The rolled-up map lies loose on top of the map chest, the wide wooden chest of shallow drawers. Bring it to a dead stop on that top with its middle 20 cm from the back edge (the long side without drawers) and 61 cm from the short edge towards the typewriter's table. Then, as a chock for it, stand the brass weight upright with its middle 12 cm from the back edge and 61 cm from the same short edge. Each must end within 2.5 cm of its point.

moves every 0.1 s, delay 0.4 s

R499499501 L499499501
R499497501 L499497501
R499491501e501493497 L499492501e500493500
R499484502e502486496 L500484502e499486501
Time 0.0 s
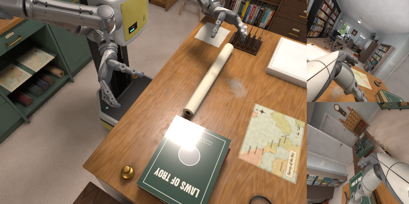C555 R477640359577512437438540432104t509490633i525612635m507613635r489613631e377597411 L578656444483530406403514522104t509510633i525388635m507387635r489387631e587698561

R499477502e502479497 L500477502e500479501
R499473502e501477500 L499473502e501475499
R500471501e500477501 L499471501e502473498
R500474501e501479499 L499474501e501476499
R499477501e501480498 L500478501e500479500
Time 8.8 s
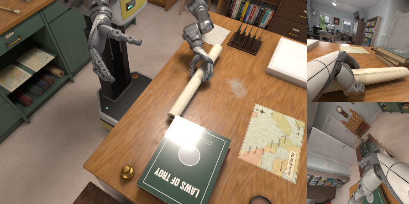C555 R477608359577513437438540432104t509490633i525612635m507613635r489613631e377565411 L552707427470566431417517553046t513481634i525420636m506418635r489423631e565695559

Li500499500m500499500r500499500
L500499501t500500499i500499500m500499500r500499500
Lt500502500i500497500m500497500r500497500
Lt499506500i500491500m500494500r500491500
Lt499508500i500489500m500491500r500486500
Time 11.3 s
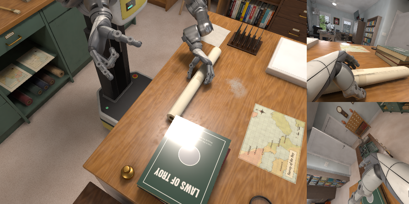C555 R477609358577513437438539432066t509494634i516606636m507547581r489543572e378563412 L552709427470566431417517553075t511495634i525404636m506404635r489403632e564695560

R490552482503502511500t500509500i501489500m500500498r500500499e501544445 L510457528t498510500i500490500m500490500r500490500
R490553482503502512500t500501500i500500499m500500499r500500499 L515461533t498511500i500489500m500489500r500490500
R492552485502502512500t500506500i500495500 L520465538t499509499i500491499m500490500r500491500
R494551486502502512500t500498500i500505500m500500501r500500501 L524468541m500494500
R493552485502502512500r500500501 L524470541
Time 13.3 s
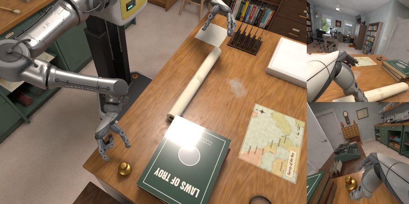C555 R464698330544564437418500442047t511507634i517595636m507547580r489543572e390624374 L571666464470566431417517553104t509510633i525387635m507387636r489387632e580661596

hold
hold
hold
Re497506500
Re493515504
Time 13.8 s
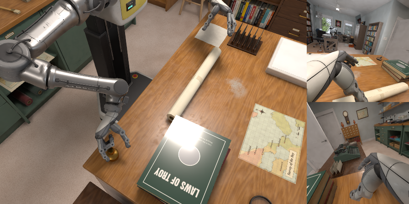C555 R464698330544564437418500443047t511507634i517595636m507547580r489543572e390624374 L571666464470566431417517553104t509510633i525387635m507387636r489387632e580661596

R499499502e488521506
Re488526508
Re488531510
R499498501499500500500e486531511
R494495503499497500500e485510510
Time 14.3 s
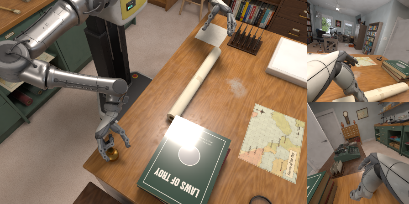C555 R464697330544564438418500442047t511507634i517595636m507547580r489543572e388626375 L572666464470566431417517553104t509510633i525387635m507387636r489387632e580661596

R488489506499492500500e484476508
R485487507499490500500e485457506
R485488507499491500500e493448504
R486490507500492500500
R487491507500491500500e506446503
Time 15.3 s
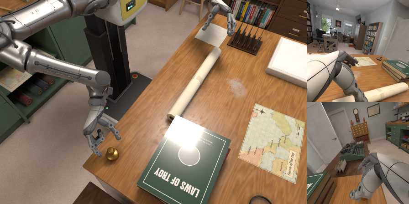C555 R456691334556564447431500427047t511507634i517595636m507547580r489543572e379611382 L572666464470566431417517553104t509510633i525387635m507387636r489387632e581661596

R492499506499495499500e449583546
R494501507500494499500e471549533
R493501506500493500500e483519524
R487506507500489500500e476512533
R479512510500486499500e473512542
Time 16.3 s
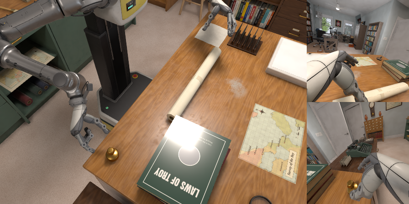C555 R445694340567565464453500412048t511507634i517595636m507547580r489543572e349635412 L572666464470566431417517553104t509510633i525387635m507387636r489387632e580662596

hold
R504504498e504513498
R511511495e508529497
R517518491e514543496
R520521490501500500500i500499500e517549498
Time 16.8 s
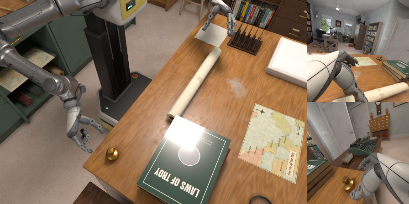C555 R442697341570564469460500409048t511507634i517595636m507547580r489543572e345639420 L572666464470566431417517553104t509510633i525387635m507387636r489387632e580662595

R518519491t501503500i500495500e518546500
R514516494e516538502
R510514497i500495500
R508512498t501503500i500495500
R508511498i499495500e510516499
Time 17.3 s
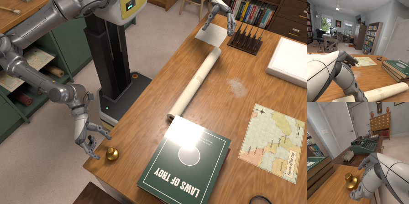C555 R449705337570564469460500409047t511507634i517595636m507547580r489543572e350654419 L571666464470566431417517553104t509510633i525387635m507387636r489387632e580662595

R506510498i499495500e509517502
R504506499t501502500i500495500
Rt500502500i500495500
Rt500502500i500499500
Rt500503500
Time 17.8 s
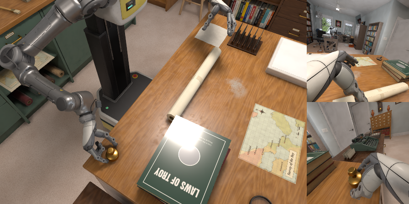C555 R455713335570564469460500409039t512512634i516586636m507547580r489543572e356667419 L571666465470566431417517553104t509510633i525387635m507387636r489387632e580661596

hold
Rt500503500
Rt500503500
Rt500503500
Rt500503500
Rt500503500
Rt500503500
Rt500504500
hold
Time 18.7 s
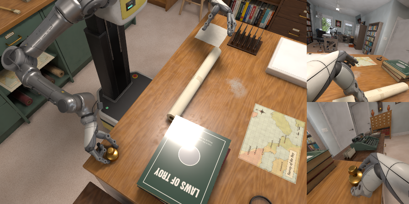C555 R455714334570564469459500409032t513518634i516585636m507547580r489543572e358670420 L571666464470566431417517553104t509510633i525387635m507387636r489387632e580661596

Rt500500499i501498500
Rt501513498i502485498m500500498r500500498
Rt502526493i503472493m500500496r500500497
Rt503535490i504464489r500500497
Rt503534489m500500497r500500497
Rt503535489i504464489m500500497r500500497
Rt503535489i505465489m500500497r500500497
Rt503535489m500500497r500500497
Rt504536488m500500497r500501497
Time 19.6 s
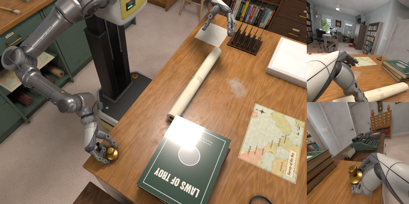C555 R455714334570564469459500409026t514522634i516582635m507547576r489544569e358670420 L571666464470566431417517553104t509510633i525387635m507387636r489387632e580661596

Rt503535489m500500497r500501497
Rt503535489m500500497r500501497
Rt503534489m500501497
Rt503535489r500501498
Rt503535489m500501498
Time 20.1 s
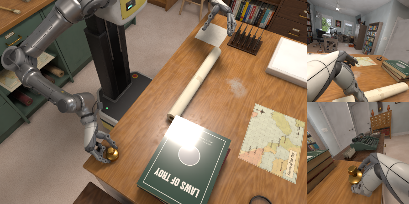C555 R455714334570564469459501409026t514523634i518582635m507547572r489544564e358670420 L571666464470566431417517553104t509510633i525387635m507387636r489387632e580661596

R500495503t504535489r500502499
R502489505t504535489
R507484511499498500500t504535489
R515482521499496500500t504535489
R521485531500493500500t504535489
R528491540500490499500t504535489
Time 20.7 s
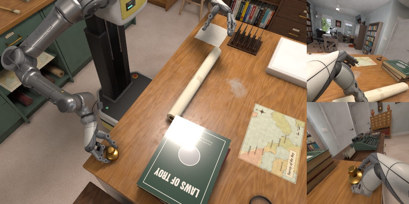C555 R455713335570565469459501409026t514522634i518582635m507548567r489546560e357670420 L571666464470566431417517553104t509510633i525387635m507387636r489387632e580661596

R531496544500488499500t504535489e505516508
R533498546500487500500t504535489e510527514
R533498546500487500500t505535489e514534520
R533498546500487499500t505535489e516533520
R532498546500487499500t505535489e518532519
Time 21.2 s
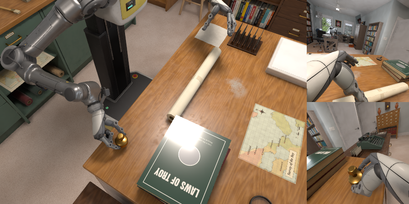C555 R466708348573564477470500405026t514522634i518582635m507548567r489547560e357669420 L571666464470566431417517553104t509510633i525387635m507387636r489387632e580661596

R532498545500486499500t505535489e520530517
R533498545500486500500t505535489e522529515
R533499545500487500500t505535489e525529516
R533498545500487499500t505535489e523523510
R532499545500487499500t505535489e524522509
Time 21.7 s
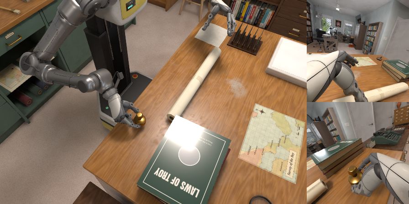C555 R484708372576564494492500400026t514522634i518582635m507548567r489547560e364686429 L571666464470566431417517553104t509510633i525387635m507387636r489387632e580661596

R532498545500487500500t505535489e526522509
R533498545500487500500t506535489e527519504
R533498545500487499500t506535489e526515497
R532499545501487499500e526514494
R532499544501487500500e529513493
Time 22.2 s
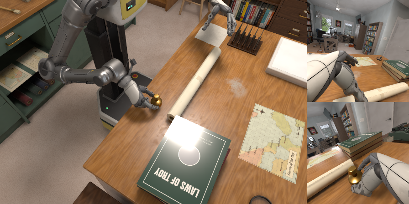C555 R501708395576564511515500401026t514522634i518582635m507548567r489547560e377700437 L572666465470566431417517553104t509510633i525387635m507387636r489387632e580662596

R532498544500487500500
R531498542500488500500
R529499539500489500500
R524499533501490500500
R517499525501493500500
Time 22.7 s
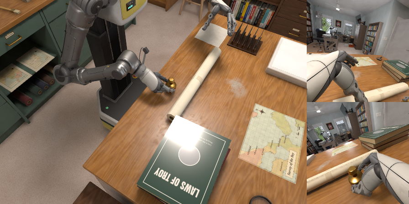C555 R519708419571564528536500407026t514522634i518582635m507548567r489547560e391709438 L572666465470566431417517553104t509510633i525387635m507387636r489387632e580662596

R510498515501495500500
R503498507
hold
hold
hold
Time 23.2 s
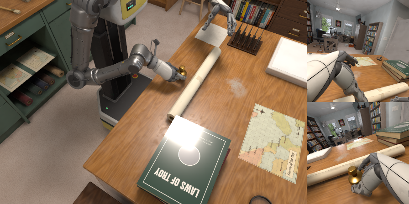C555 R532708436566564539551500414026t514522634i518582635m507548567r489547560e405714436 L572666465470566431417517553104t509510633i525387635m507387636r489387632e580661596

hold
R499499499
hold
R498499499
hold
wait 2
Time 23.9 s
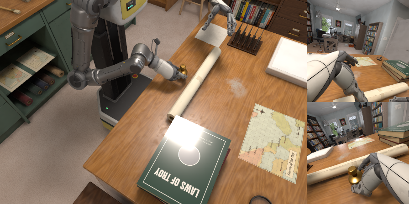C555 R533708437565564540552501415026t514522634i518582635m507548567r489547560e407714435 L572666465470566431417517553104t509510633i525387635m507387636r489387632e580661596

R499505500t508535488e498501506
R499510500e496501507
R499510501e495501504
R499507501t506527493i502473493
R499504500t502509499i500491499
Rt500499500i501500500
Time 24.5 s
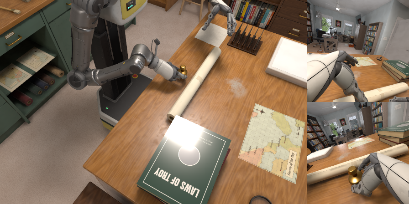C555 R533709437565564540552501415026t514522634i518582635m507548567r489547560e406714436 L572666465470566431417517553104t509510633i525387635m507387636r489387632e580661596

R498499500i501501500
Rt500500499
Ri500501500
Rt500497500i500502500
Rt498492500i499506500m500499504r500499503
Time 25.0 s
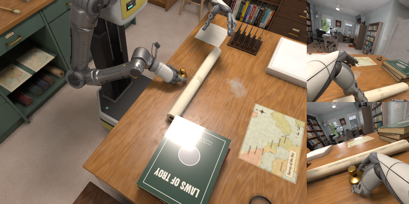C555 R533713437565564540552501415028t514521634i517582636m507548567r489547560e404714437 L572666465470566431417517553104t509510633i525387635m507387636r489387632e580661596

Rt499490500i499508500m500499506r500497506
Rt499493500i499506500m500500508r500497507
R498498500t500497500i499501500m500500507r500498507
R495491498m500500506r500499505
R490483495t500501500i499498500
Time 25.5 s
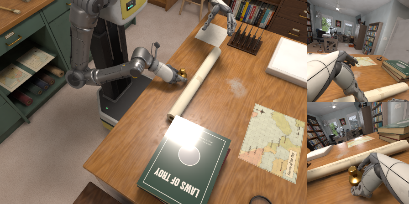C555 R533713437565564540552501415036t513516634i518588636m507548570r489546562e404714437 L572666465470566431417517553104t509510633i525387635m507387636r489387632e580661596

R485473490m500500502r500500502
R480465485t500497500i500503499m500500501
R477462477t499493500i500507500
R476463471t498490500i500510500e492488478
R477466467t498489500i500511500e495493489
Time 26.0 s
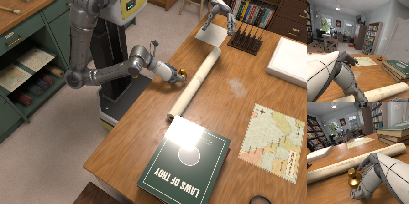C555 R530709435565564540552501415042t512511634i516591636m507547579r489543570e404713435 L572666465470566431417517553104t509510633i525387635m507387636r489387632e580662596

R478470468t498489500i500511500e494492487
R482475474t498489500i500510499
R488482480t499492499i501507499
R494490489
hold
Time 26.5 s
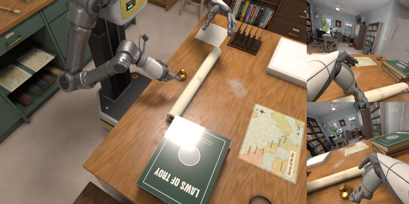C555 R519691422565564540552501415059t510500634i516603636m507547580r489543571e400708425 L572666465470566431417517553104t509510633i525387635m507387636r489387632e580661596

Ri500501500
hold
hold
hold
hold
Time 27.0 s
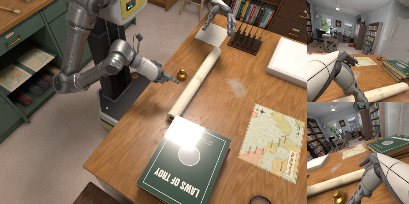C555 R514684415565564541552501415073t509490633i517612634m507547580r489543571e397703418 L572666465470566431417517553104t509510633i525387635m507387636r489387632e580661596

hold
hold
hold
hold
hold
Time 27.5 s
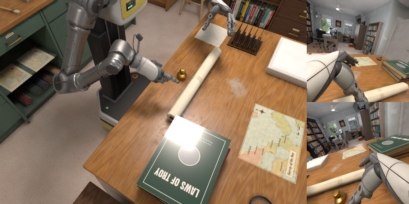C555 R514685415565564540552501415073t509490633i517611635m507547580r489543571e397704418 L572666465470566431417517553104t509510633i525387635m507387636r489387632e580661596

hold
hold
hold
hold
hold
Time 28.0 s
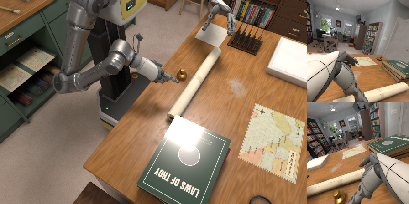C555 R515685415565564540552501415073t509490633i517611635m507547580r489543571e397704418 L572666465470566431417517553104t509510633i525387635m507387636r489387632e580661596

done
